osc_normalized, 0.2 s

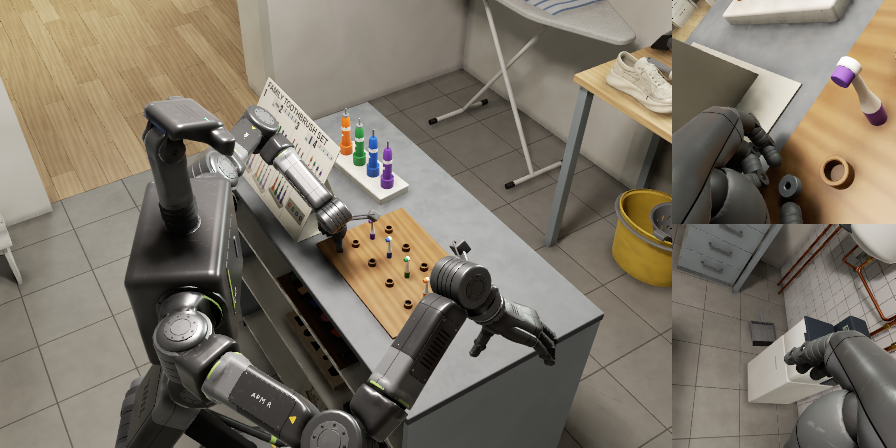R 559 -235 389, 0 0 -100, 100 0 0, 96, tips 15 -12 123, 21 106 124, 4 106 125, -13 107 122, -28 104 102. L 288 436 11, 0 0 -100, 3 -100 0, 20, tips 17 -22 106, 17 -70 107, 7 -44 74, -10 -41 66, -22 -39 59. Base. Camera 255 -985 1398, 1 73 -68, 100 -4 -3

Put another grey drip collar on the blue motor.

[0.000, 0.000, 0.000, 0.000, 0.000, 0.000, -1.00, 0.000, 0.000, 0.000, 0.000, 0.000, 0.000, 0.000, 0.000, 0.000, 0.000, 0.000, 0.000, 0.000, 0.000, 0.000, 0.000, 0.002, -0.049, 0.000, 0.000, 0.000, 0.67, -0.002, -0.010, 0.000, -0.002, 0.023, 0.000, 0.000, 0.000, 0.000, 0.000, 0.000, 0.000, 0.000, 0.000, 0.000, 0.000, 0.000, 0.000]
